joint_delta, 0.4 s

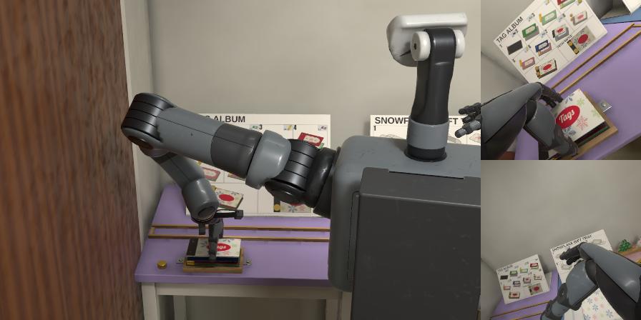R joints 17 45 8 127 -111 69 -113, 490 -92 1213, 12 86 -50, 99 -15 -1, 96, tips 17 -13 122, 29 106 123, 6 107 125, -18 107 121. L joints 43 107 -86 105 -133 13 -116, 424 483 850, 2 0 -100, -98 -20 -2, 81, tips 16 1 124, 28 -96 125, 6 -96 125, -14 -42 57. Torso joints 702. Base. Camera -1015 39 1787, 88 23 -42, 25 -97 -1

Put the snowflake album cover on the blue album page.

L492491505497474503525485t500491501i500504501m500505500r500501500 B500500500
